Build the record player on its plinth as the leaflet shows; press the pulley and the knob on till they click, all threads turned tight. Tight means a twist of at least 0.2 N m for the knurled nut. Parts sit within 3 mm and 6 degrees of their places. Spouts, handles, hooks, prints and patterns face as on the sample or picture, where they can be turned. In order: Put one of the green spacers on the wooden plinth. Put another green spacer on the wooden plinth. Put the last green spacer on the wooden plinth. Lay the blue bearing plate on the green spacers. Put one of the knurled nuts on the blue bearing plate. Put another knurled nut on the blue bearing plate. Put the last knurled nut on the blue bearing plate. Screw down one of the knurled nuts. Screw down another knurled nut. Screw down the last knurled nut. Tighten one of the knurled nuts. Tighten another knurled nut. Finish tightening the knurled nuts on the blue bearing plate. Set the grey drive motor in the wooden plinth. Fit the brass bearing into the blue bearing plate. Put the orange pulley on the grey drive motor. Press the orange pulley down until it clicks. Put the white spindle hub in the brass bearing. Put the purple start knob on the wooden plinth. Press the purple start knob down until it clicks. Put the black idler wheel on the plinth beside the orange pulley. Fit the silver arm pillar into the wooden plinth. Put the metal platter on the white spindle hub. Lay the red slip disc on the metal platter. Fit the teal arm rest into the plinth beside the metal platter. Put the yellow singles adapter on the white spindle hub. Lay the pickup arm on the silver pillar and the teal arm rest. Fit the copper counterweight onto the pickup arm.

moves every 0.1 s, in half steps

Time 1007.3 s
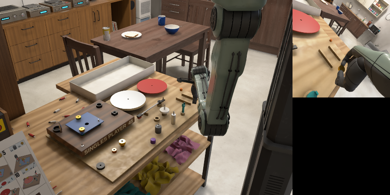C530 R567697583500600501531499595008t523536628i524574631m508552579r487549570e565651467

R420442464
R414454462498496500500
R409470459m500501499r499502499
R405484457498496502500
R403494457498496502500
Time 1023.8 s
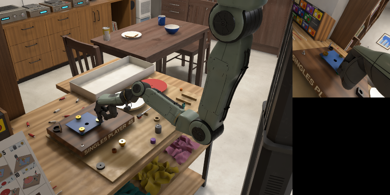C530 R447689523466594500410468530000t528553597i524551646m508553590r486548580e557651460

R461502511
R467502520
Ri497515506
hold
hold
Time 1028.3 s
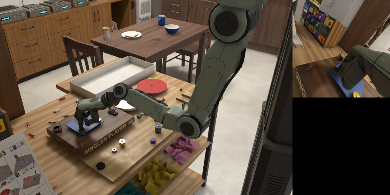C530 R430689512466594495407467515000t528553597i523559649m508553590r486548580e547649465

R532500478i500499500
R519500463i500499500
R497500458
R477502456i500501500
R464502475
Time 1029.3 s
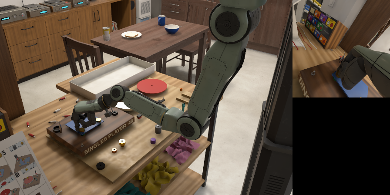C530 R426689508466594495407467515000t528553597i523560650m508553590r486548580e546649465

R534500524
R540500501
R530498478i500498499
R515500463
R495502458i500498499
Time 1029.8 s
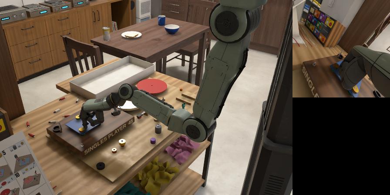C530 R435689510466594496407467516000t528553597i523558649m508553590r486548580e552651462

R477502454i500497499
R464504473i500501501
R456502497i500502501
R464502522i499505502
R479500539i499505502
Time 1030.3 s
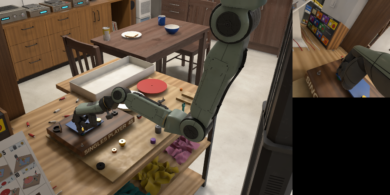C530 R427689504467594494407468515000t527553597i524551647m508553590r486548580e548650463

R501498546
R521498544i499502500
R534498522i499500500
R538500501i500499499
R528500478
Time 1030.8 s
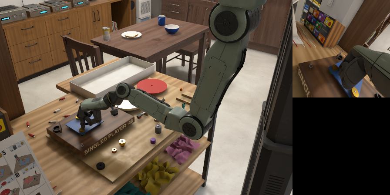C530 R432689512466594495407467515000t528553597i522561650m508553590r486548580e549650464

R515500463i500499500
R497500458i500498500
R479500456i500500501
R480502475i500501500
Ri499503501
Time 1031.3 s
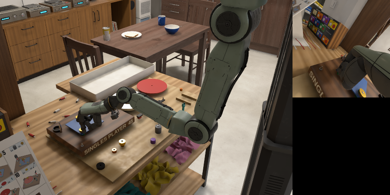C530 R432689503466594495407467515000t528553597i524555648m508553590r486548580e553651460

Ri499501500
hold
R496498504i500501500
R479498507
R465500512
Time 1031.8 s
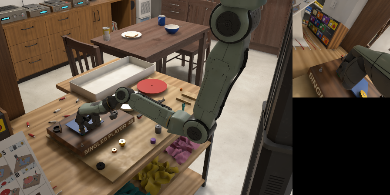C530 R430689503466594494407467515000t528553597i524551646m508553590r486548580e551650461

R466500524i499503501
R475500536i499504502
R487498535
R496498532
R502504528i498508504
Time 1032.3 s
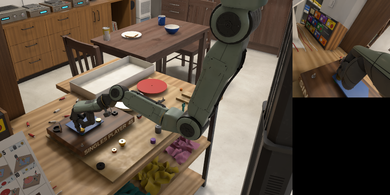C530 R425688507466594495407467515000t528553597i524551646m508553590r486548580e546649465

hold
R500510500i500501501
R498510494
R502510498i500499500
R511512511i499501500
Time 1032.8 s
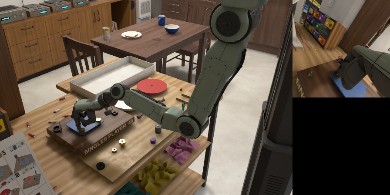C530 R426688509466594495407467515000t527553597i524553647m508553590r486548580e546649465

R521512520i499502500
R531512514
R538512507i500501500
R526510500i500501500
Ri499501500
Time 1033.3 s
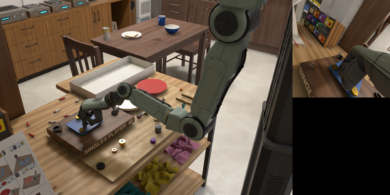C530 R433689512466594495407467515000t527552597i523556648m508553590r486548580e550650464

Ri499502500
R500500498
R502500496
R507500482i499503500
R508500469
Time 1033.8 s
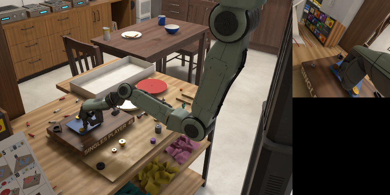C530 R434689511466594495407467515000t527552597i523556648m508553590r486548580e551650462

R497502460i499503501
R481502457
R480502471i499504501
Ri499505502
Ri499505501
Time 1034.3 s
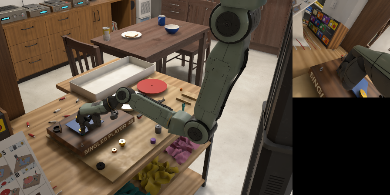C530 R432689503466594495407467515000t527552597i523556648m508553590r486548580e552651460

Ri499505502
R498500504i499506502
R481500509
R465500514
R464500528
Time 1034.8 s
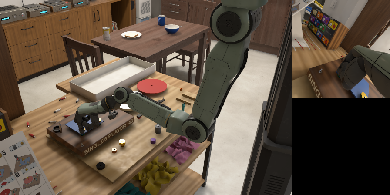C530 R429689503467594494406468515000t527552597i524551647m508553590r486548580e550650462

R473500538i497512504
R483498539i497516506
hold
R490500527i496518506
R497500510i497513503
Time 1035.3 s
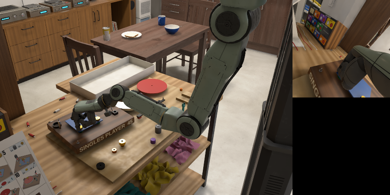C530 R425689508466594494407468515000t527553597i524554648m508553590r486548580e546649465

R500498504
R502490498i497514503
R502480498
R496480524500506500500i499505501
R488482555500510500500i500496499
